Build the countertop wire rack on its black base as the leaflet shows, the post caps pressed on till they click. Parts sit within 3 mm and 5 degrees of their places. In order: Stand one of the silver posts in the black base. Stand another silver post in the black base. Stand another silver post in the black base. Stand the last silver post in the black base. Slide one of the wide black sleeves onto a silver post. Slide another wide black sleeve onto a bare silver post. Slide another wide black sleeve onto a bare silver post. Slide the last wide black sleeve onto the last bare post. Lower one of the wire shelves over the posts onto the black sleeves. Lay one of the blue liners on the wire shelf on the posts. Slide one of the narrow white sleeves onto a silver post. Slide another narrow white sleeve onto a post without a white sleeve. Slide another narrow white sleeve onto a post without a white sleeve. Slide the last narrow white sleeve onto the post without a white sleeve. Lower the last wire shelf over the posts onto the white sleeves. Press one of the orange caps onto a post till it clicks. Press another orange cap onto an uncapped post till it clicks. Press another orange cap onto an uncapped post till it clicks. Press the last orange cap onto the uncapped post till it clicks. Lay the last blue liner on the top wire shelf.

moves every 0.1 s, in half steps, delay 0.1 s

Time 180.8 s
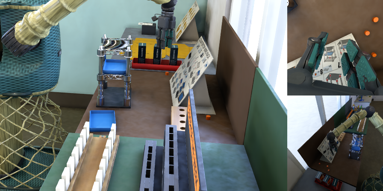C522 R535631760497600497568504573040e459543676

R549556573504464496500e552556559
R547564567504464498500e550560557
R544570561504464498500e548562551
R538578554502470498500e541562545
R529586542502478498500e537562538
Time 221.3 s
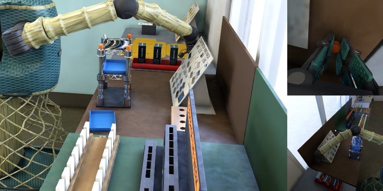C522 R583675785523597499503500600016e483577716

R434446509e471430482
R420444507e464424476
R414444502500496502500e462422471
R414444496500494502500e459426465
R413444488500490502500e457432455
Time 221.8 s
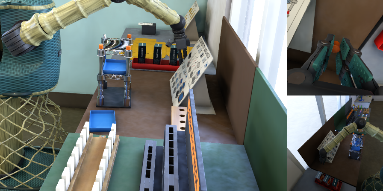C522 R561659787524597500500500600016e471553708

R414446480498488504500e456440449
R418446470498486504500e456444441
R419448463500486504500e453446435
R419448459500486504500e451452431
R421448455500486502500e449456429
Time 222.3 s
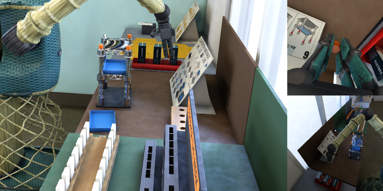C522 R538645778523597503488500599016e458537691

R423450453498486502500e447462427
R424450451498486504500
R424450449500486504500
R424450449500486502500
R424450449498486502500e443480424
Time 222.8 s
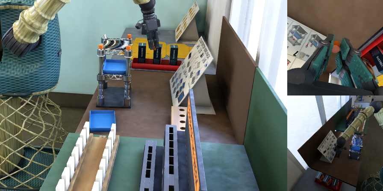C522 R517631765522597506475500597016e442527671

R424452451498486504500e442488422
R426452449498486504500e439490424
R424452449498486502500e435494424
R424450449498486502500e435498424
R424452451500486502500e435502426
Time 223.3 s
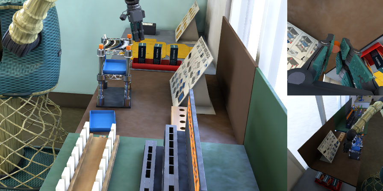C522 R496618751520598508462501593016e424525650

R424452451500486504500e433506426
R424452449498488504500e431512429
R424454449498490502500e429514433
R426456451498494502500e431514437
R433462457498496502500e446524440
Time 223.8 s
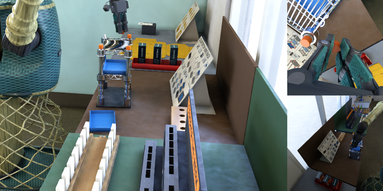C522 R475605738518598509453500588016e404527631

R443472464e472542440
R460486475e491544451
R477494484e500532468
R489498493
hold
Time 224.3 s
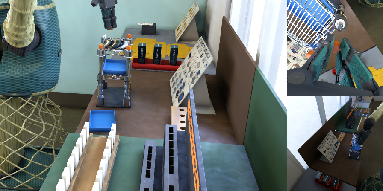C522 R465601731517598509452500588016e400536620

hold
hold
R485504493
R473510486
R469512484e494530470
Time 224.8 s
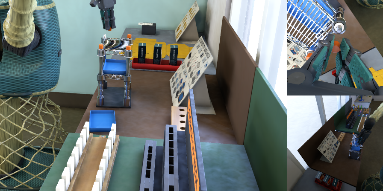C522 R462603730517598509452500588016e398537618

R473512486e508540467
R487514493e508528477
R494514498e505512492
R498514502
R500514502
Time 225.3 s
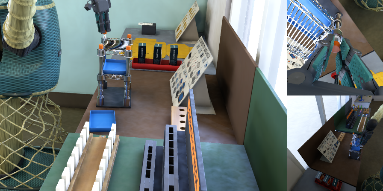C522 R458607728517598509452500588016e400543613

R500518500
R500520500
R500522502
R500522502
hold
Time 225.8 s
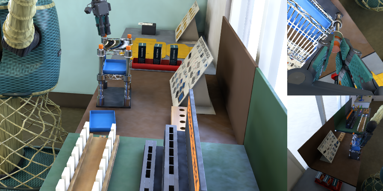C522 R458610728518598509452500588016e400543613

R502522500
hold
R502520502
R502512500
R500504500
R500498500
R500492500
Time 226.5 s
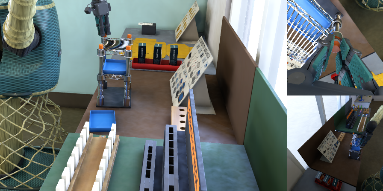C522 R458610728517598509452500588016e400543613

R500490502
hold
hold
hold
R500504500e504508494
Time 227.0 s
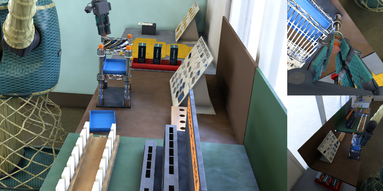C522 R458609728517598509452500588016e400543614

R500508500
R500506500
R498504502500500500518
hold
hold
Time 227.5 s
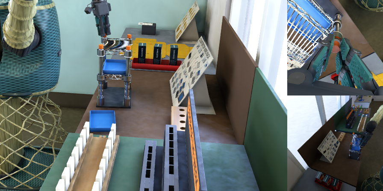C522 R458610728517598509452500588026e401544613

hold
R500496500
R500484500
R500470500
R500468498
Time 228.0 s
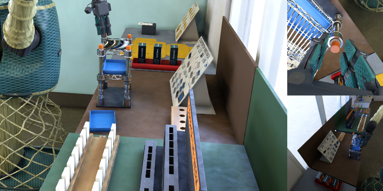C522 R458609728517598509452500588034e400544613

R501472490500500498540
R502484470500500500540
R500494446500500500540e475542458
R501502422500494500540e466566440
R504508406498488502540e459580435
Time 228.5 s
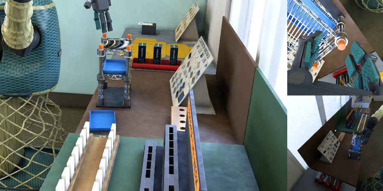C522 R458603719517598510452500588082e393552604

R503514402496480504500
R503516402496472504500
R503520402496468504500
R503524400494466504500
R503528402492466505500
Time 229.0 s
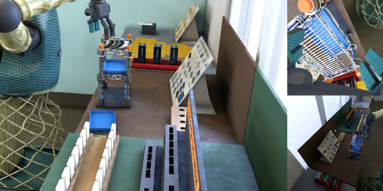C522 R459607691511599512432499574112e381576589

R502532406492466503500
R502540410494466502500
R504548412494468504500
R504556416492468503500
R505564421492466503500
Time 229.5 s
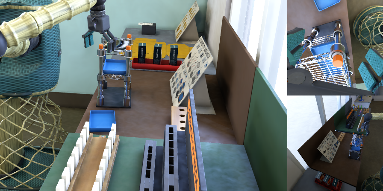C522 R460619666505599510413499549112e371598582

R507568427492466503500
R509572429492466503500
R511574431492466501500
R511574431492468501500
R511572431492468501500
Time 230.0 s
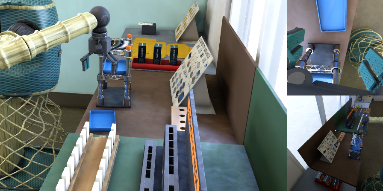C522 R462636647501600506402500521112e365611580

R513574433492466501500
R515574433494470498500
R516572435494476498500
R512564445496484498500
R509554459
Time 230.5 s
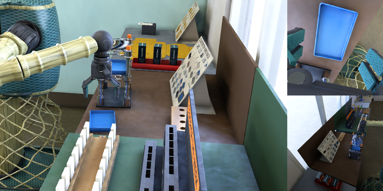C522 R465658627500600501400500492112e357625579

R506542474
R505528488
hold
R500502500
hold
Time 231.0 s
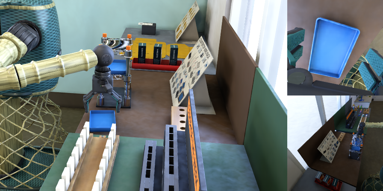C522 R467667622500600501400500490112e355628580

hold
hold
hold
R500498504
hold
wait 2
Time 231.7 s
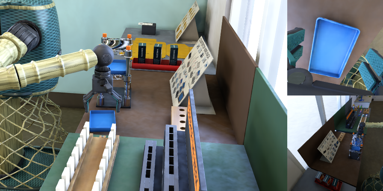C522 R467667622500600501400500490112e355628580

R499510514
R498524528
R497534540498498500500
R495538546
R497538538
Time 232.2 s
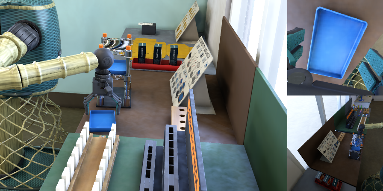C522 R466674630500600499401500490112e357625579

R498532524
R499526512502500500500
R498520504
R500518502
R500516502
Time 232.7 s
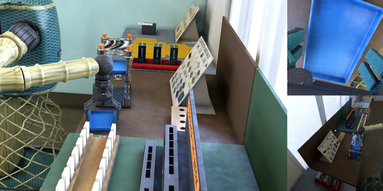C522 R466681633500600500401500490112e358625579

R500514500
R500514500
hold
hold
R500498502500500500493
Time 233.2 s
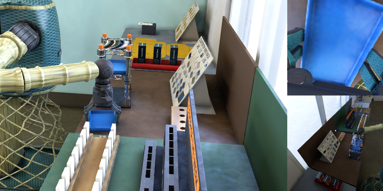C522 R466684633500600500401500490112e358625579

hold
hold
R500500500500500500495
hold
hold
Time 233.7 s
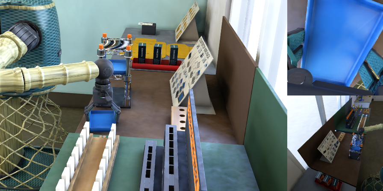C522 R466684633500600500401500489108e358625579

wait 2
R498484502
R498464502
R500438502
R500418502
R500404504
